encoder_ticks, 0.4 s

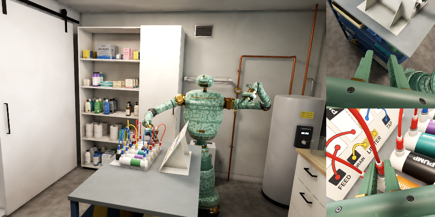R joints 36 60 -34 85 -85 43 -61, 590 -356 107, 68 55 -48, 63 -78 0, 14. L joints 88 80 -42 116 -89 94 -45, 409 288 417, 42 -62 -67, -86 -51 -7, 29. Torso joints 350. Base. Camera 2142 -1 642, -97 -19 -17, -20 98 4
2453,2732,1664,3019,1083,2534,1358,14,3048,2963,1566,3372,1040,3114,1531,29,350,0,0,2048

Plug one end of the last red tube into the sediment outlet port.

2454,2724,1656,3007,1078,2536,1354,0,3051,2958,1565,3370,1036,3117,1533,29,350,0,0,2048
